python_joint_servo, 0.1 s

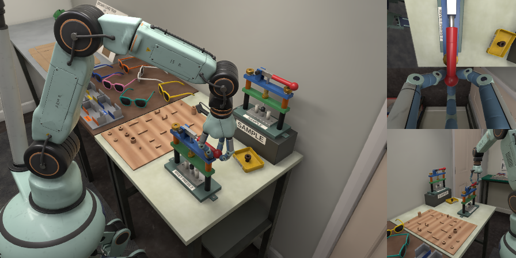R joints 41 10 98 9 65 -15, 348 -284 204, 1 2 -100, 87 -49 0, 23, tips 0 -20 146, 17 9 146, -17 10 146. Torso joints 192. Base. Camera -127 -754 813, 50 61 -61, 78 -63 0
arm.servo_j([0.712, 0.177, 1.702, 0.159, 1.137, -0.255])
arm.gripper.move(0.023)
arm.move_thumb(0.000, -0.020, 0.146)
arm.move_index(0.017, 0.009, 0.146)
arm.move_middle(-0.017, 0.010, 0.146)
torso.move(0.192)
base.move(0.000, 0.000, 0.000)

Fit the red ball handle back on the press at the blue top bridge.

arm.servo_j([0.704, 0.168, 1.713, 0.159, 1.135, -0.246])
arm.gripper.move(0.007)
arm.move_thumb(0.001, 0.001, 0.135)
arm.move_index(-0.010, -0.007, 0.127)
arm.move_middle(0.008, -0.006, 0.129)
